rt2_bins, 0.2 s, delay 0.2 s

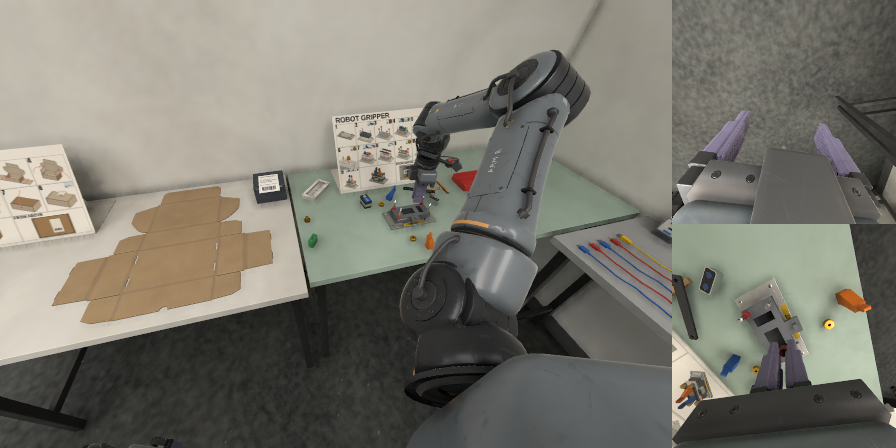R -35 -792 914, 0 0 -100, -9 100 0, 11. L 487 -49 775, 0 0 -100, 0 -100 0, 94. Base. Head -84 44. Camera 169 -82 1447, 8 -72 -69, -99 -10 0

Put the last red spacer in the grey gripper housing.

0 116 124 123 128 128 128 255 128 128 128 128 128 128 0 128 128 128 128 128
